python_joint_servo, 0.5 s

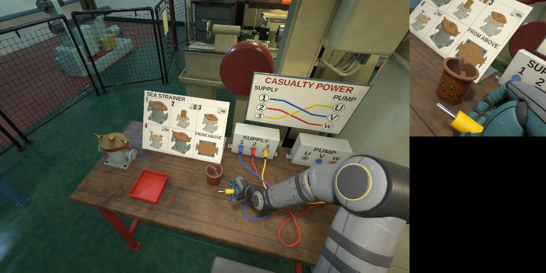R joints 18 35 32 134 -15 -26 11, 435 171 61, 2 37 -93, 97 22 11, 16, tips 13 22 104, 18 49 105, 3 51 105. Torso joints 578. Base. Camera 19 179 754, 70 17 -70, 24 -97 0
arm.servo_j([0.318, 0.609, 0.552, 2.334, -0.259, -0.459, 0.189])
arm.gripper.move(0.016)
arm.move_thumb(0.013, 0.022, 0.104)
arm.move_index(0.018, 0.049, 0.105)
arm.move_middle(0.003, 0.051, 0.105)
torso.move(0.578)
base.move(0.000, 0.000, 0.000)

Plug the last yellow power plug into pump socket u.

arm.servo_j([0.219, 0.270, 0.399, 2.309, 0.040, -0.238, 0.157])
arm.gripper.move(0.000)
arm.move_thumb(0.015, 0.042, 0.099)
arm.move_index(0.017, 0.037, 0.100)
arm.move_middle(0.004, 0.044, 0.102)
